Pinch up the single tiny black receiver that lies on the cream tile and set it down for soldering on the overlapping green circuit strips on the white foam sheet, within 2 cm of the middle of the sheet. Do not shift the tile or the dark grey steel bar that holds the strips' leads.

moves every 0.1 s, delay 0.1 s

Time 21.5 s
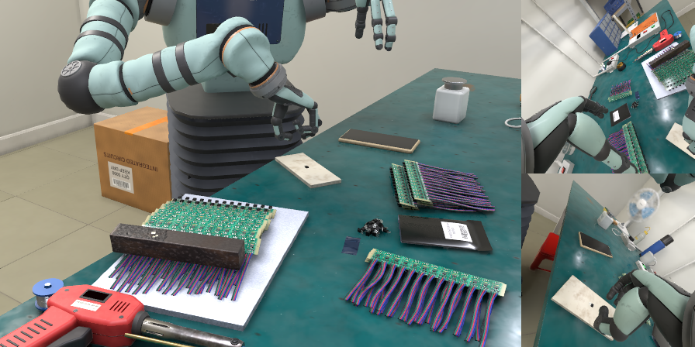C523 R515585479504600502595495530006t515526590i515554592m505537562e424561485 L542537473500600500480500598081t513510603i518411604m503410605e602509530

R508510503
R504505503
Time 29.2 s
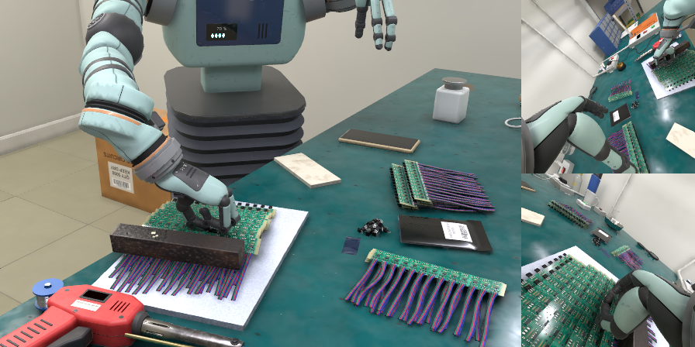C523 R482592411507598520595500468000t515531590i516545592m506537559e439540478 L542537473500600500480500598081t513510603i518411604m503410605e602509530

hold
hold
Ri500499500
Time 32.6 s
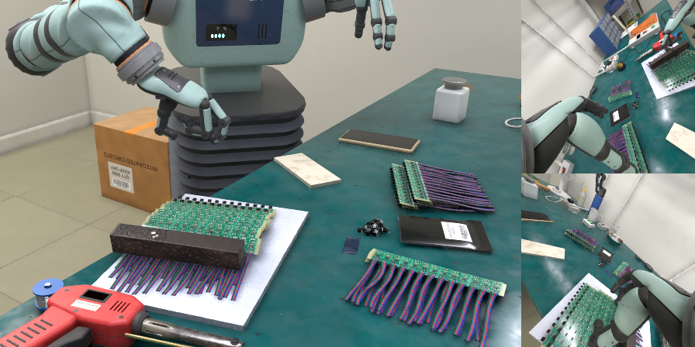C523 R475566430507598519595500468032t513508592i513571593m506537562e405543482 L542537473500600500480500598081t513510603i518411604m503410605e602510530

hold
hold
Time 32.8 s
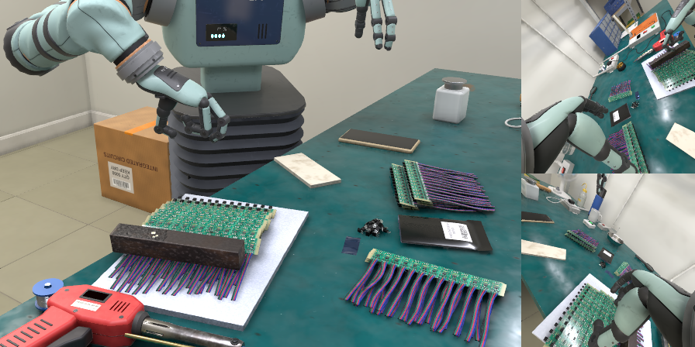C523 R475566431507598520595500468032t513508592i513571593m506537562e404543482 L542537473500600500480500598081t513510603i518411604m503410605e602509530

hold
hold
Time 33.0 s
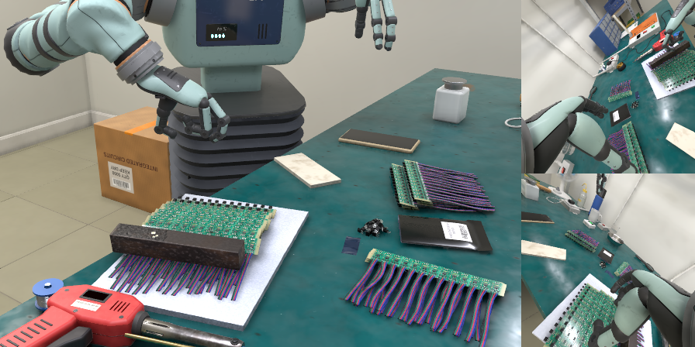C523 R475566431507598520595500468032t513508592i513571593m506537562e404543482 L542537473500600500480500598081t513510603i518411604m503410605e602510530

hold
hold
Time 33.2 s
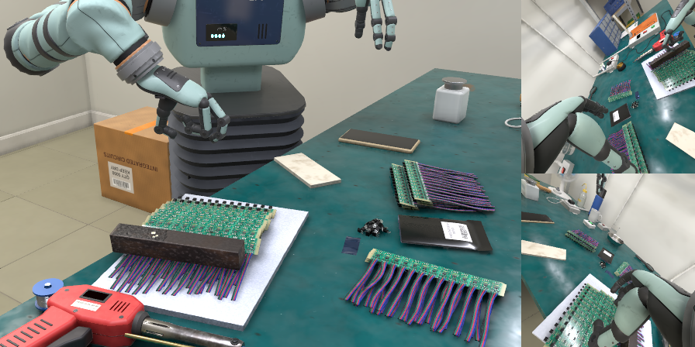C523 R475566431507598520595500468032t513508592i513571593m506537562e404543482 L542537473500600500480500598081t513510603i518411604m503410605e602509530

hold
hold
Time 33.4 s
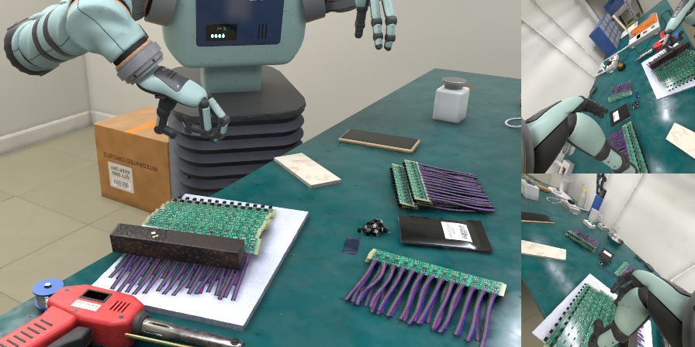C523 R475566431507598520595500468032t513508592i513571593m506537562e404543482 L542537473500600500480500598081t513510603i518411604m503410605e602509530

hold
hold
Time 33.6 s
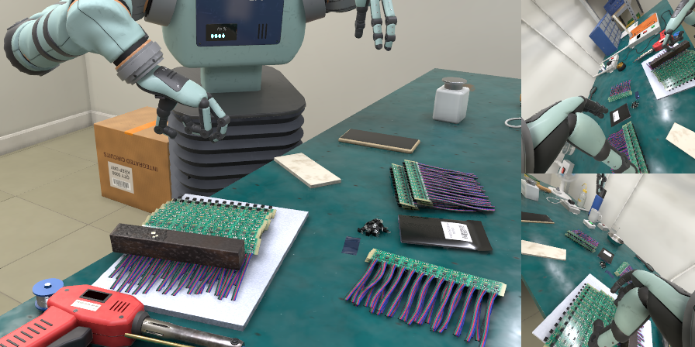C523 R475566431507598520595500468032t513508592i513571593m506537562e404543482 L542537473500600500480500598081t513510603i518411604m503410605e602509530

done
